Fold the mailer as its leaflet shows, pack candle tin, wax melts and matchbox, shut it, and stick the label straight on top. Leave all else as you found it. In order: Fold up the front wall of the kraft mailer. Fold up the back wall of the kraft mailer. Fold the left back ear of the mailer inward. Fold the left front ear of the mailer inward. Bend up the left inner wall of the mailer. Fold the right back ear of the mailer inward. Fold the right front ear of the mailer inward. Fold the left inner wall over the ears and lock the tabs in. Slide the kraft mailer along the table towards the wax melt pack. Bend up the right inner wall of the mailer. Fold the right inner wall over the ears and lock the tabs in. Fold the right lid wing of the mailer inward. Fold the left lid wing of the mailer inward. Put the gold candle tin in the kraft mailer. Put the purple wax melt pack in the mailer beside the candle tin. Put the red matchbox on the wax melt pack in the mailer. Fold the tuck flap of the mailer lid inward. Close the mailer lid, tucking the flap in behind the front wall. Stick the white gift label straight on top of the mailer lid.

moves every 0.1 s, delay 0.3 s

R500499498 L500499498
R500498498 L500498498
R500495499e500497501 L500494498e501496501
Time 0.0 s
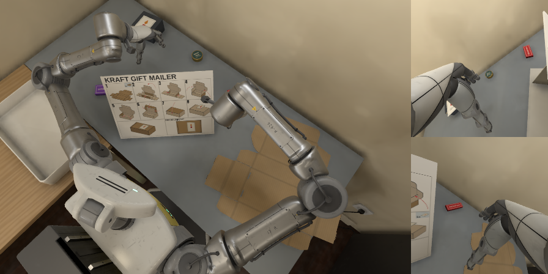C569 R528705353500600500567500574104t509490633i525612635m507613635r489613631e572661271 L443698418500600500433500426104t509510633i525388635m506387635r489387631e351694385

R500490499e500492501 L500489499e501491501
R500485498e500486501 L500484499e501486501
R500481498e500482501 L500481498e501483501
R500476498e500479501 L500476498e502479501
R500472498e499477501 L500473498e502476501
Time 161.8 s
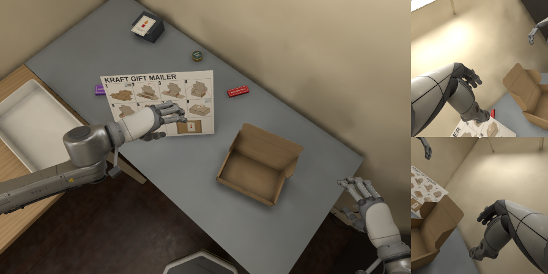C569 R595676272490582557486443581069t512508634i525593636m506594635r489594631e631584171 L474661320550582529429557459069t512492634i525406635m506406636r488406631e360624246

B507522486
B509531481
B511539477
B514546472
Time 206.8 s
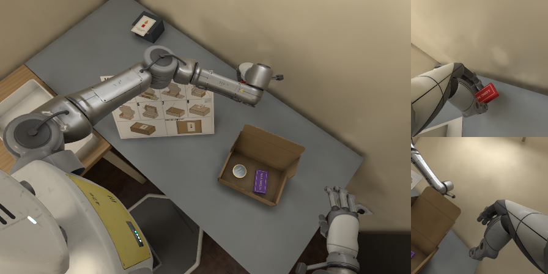C569 R583678263516582555523442579069t512508634i525594636m506594635r489594631e549597150 L545726400501600501522500402031t514475634i525427635m506427635r488427631e462655368

R493499451 L522438474500508500500t500487497e521467489
R494500476 L523439474499508500500t500487497e521466486
R498500496 L524439475499507500500t500487497
L524439476500507500500t500487497
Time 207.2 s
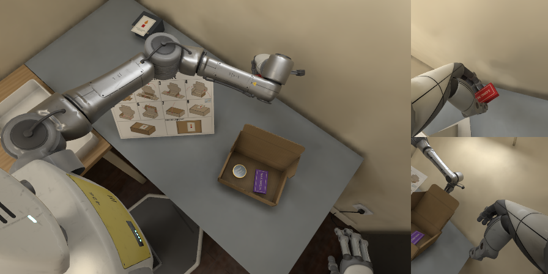C569 R584679240516582555523443579069t512508634i525594636m506594635r489594631e530601130 L554704391500600501512501401031t514475634i525427635m506427635r488427631e467642367

L523439474500508500500t500487497
L522438473500508500500t500487497
L520445464500509500500t500487497e519468471
L517456453500510499500t500487497e518473472
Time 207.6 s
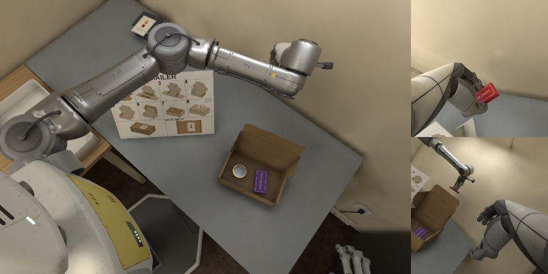C569 R583679230516582555523443579069t512508634i525594636m506594635r489594631e526601128 L564679380500600500501500400031t514475634i525427635m506427635r488427631e475628361

L512477443500510499500t500487497e514486477
L505500437500509500500t500487497
L498519436500508500500t499487497
L495528436499508500500t499487497
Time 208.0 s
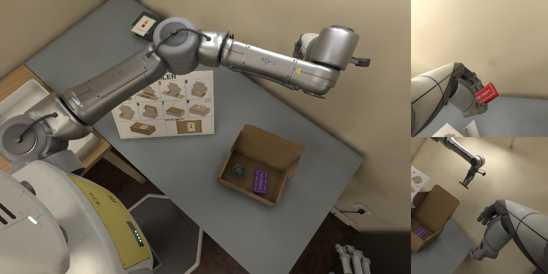C569 R583679230516582555523443579069t512508634i525594636m506594635r489594631e525601128 L575653364500600500487500401031t514475634i525427635m506427635r488427631e482615352

L494530437499508500500t499487497e509514485
L494530436500508500500t499487497e511498480
L493530436500508500500t499487497e511483476
L493529437499508500500t499487497e512486473
